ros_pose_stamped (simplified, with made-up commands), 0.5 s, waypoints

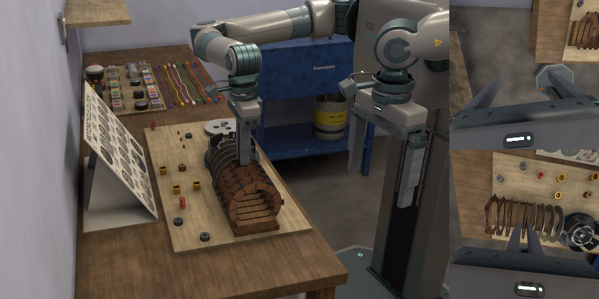R 542 3 960, 0 0 -100, -17 -99 0, 16. L 455 392 1080, 0 0 -100, 0 -100 0, 128. Base. Camera 1021 976 1552, -36 -81 -46, -91 41 -2
right_pose: {position: {x: 0.5421, y: 0.0026, z: 0.9604}, orientation: {x: -0.996, y: 0.086, z: -0.001, w: 0.000}}
right_gripper: {position: 0.0164}
left_pose: {position: {x: 0.4552, y: 0.3919, z: 1.0801}, orientation: {x: 1.000, y: 0.001, z: 0.000, w: 0.001}}
left_gripper: {position: 0.1280}
base: {forward: 0.0000, left: 0.0000, turn_left: 0.000}

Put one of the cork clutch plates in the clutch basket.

right_pose: {position: {x: 0.5420, y: 0.0025, z: 0.9470}, orientation: {x: -0.996, y: 0.086, z: -0.001, w: 0.000}}
left_pose: {position: {x: 0.4552, y: 0.3920, z: 1.0800}, orientation: {x: 1.000, y: 0.001, z: 0.000, w: 0.000}}
base: {forward: 0.0000, left: 0.0001, turn_left: 0.000}
